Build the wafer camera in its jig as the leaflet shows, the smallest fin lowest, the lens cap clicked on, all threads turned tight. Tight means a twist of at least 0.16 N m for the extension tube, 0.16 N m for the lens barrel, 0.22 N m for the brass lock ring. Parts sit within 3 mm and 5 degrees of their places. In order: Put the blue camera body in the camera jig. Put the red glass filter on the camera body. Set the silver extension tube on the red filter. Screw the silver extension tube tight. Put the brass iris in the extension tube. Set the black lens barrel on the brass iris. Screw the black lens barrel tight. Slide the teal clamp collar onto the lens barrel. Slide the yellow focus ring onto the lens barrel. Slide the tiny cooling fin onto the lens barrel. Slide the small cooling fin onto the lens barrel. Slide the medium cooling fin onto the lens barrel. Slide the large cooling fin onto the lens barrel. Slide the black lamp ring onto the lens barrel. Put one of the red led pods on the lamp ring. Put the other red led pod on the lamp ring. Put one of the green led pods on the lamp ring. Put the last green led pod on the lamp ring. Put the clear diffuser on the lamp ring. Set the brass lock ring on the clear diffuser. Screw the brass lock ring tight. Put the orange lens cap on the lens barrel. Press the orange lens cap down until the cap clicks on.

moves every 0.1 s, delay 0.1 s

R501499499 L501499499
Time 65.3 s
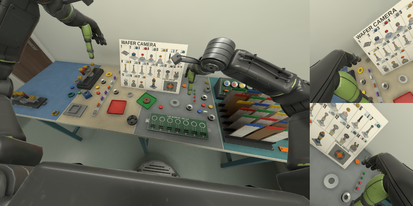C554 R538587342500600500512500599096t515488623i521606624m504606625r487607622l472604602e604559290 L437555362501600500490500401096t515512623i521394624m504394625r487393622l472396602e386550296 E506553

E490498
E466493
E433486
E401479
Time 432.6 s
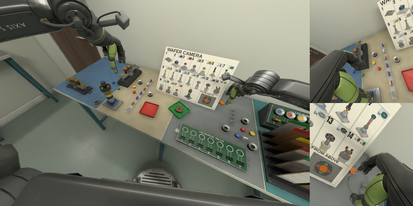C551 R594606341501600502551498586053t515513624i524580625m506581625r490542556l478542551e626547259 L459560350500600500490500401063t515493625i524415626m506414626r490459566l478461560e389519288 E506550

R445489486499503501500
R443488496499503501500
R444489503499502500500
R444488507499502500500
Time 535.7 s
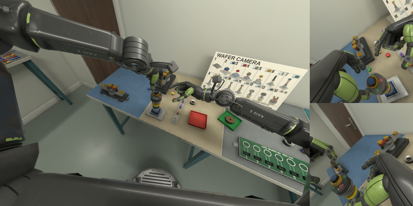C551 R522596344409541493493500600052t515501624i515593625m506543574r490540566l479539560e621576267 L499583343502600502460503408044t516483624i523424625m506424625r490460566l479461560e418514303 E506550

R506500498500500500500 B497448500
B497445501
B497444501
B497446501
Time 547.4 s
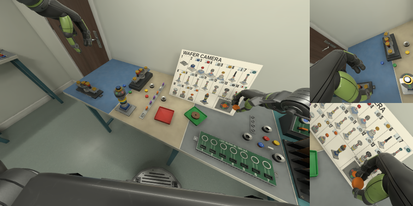C551 R596602327502599512503488599023t515525624i524563625m506563625r490542556l478542551e631555229 L429543354500600500490500401044t516483624i523424625m506424625r490460566l479461560e379520275 E506550

R443485486499489500500e500500522
R444485487499489500500e498499528
R444485489499490500500e497501535
R443486492499490500500e492501545
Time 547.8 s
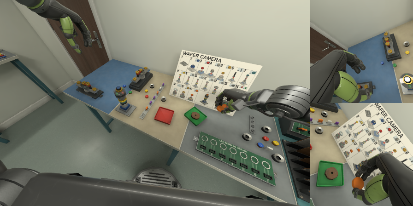C551 R569596321501599510485490598023t515525624i524563625m506563625r490542556l478542551e630556243 L429543354500600500490500401044t516483624i523424625m506424625r490460566l479461560e379520275 E506550

R443485497499490500500e487498553
R443485503498490500500
R444485508498490500500
R444484513499490500500
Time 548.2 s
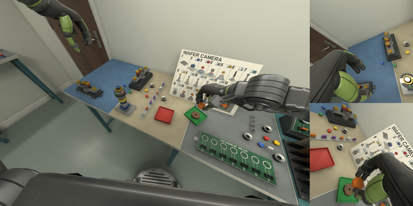C551 R547590322500600508472492596023t515525624i524563625m506563625r490542556l478542551e625555261 L429542354500600500490500401044t516483624i523424625m506424625r490460566l479461560e380520275 E506550

R445484515500490500500
R446485515500490500500
R445485514499489500500
R445485514499489500500
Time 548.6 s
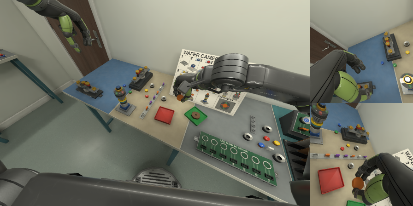C551 R523583329499600507458493591023t515525624i524563625m506563625r490542556l478542551e610552285 L429542353500600500490500401044t516483624i523424625m506424625r490460566l479461560e380520274 E506550

R445485515500490500500
R446485515500490500500
R446485515500490500500
R446484515500490500500
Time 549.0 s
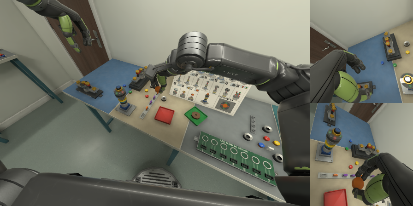C551 R499577336499600505444495583023t515525624i524563625m506563625r490542556l478542551e589547300 L429542353500600500490500401044t516483624i523424625m506424625r490460566l479461560e380520274 E506550

R446484515500490500500
R449485514500491500500
R452488514500492500500
R457500514499496501500
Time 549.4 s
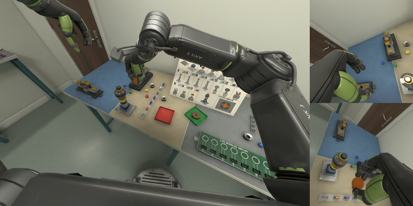C551 R473571344500600504432497573023t515525624i524563625m506563625r490542556l478542551e562542308 L430542353500600500490500401044t516483624i523424625m506424625r490460566l479461560e380520274 E506550

R462512514498499502500e463500502
R466521515e467494499
R469523516e467490497
R478524513e474495497
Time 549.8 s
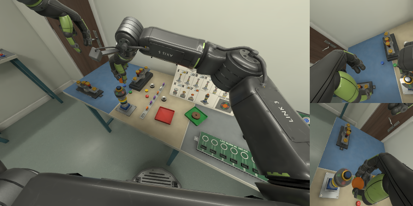C551 R458577349499600501431498572023t515525624i524563625m506563625r490542556l478542551e550541308 L430543353500600500490500401044t516483624i523424625m506424625r490460566l479461560e380520274 E506550

R487522508e482503499
R495513503
R500504500
hold
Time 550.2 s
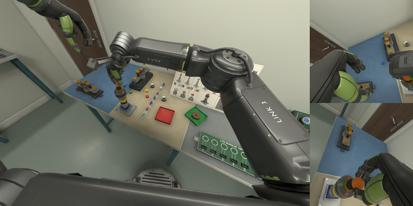C551 R453585353499600502431498573023t515525624i524563625m506563625r490542556l478542551e542540307 L430543353500600500490500401044t516483624i523424625m506424625r490460566l479461560e381520274 E506550

hold
hold
hold
R502499499
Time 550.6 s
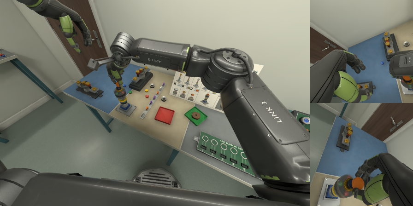C551 R453585353499600502431498573023t515525624i524563625m506563625r490542556l478542551e542541307 L430543353500600500490500401044t516483624i523424625m506424625r490460566l479461560e380520274 E506550

R503499499
hold
hold
hold
R502500500497500503500
